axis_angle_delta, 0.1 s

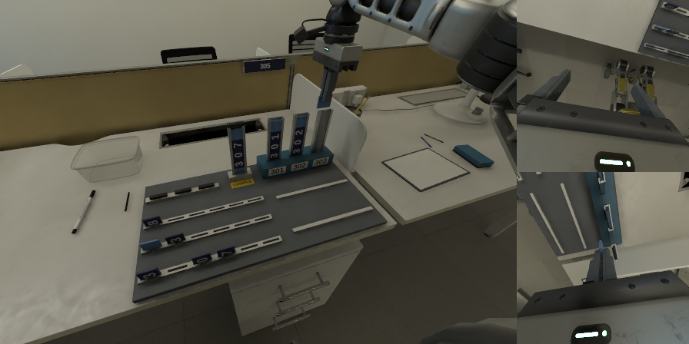R 565 -350 250, 0 1 -100, 100 0 0, 3. L 279 320 303, 0 0 -100, 0 -100 0, 110. Base. Head -18 42. Camera 119 -26 461, 71 -23 -67, -31 -95 0

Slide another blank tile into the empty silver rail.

right position: 1.7 -2.1 -1.0; rotation: -0.87 -0.46 0.20 0.4; gripper: 0.0
left position: 0.0 0.0 0.0
base: 0.0 0.0 0.0
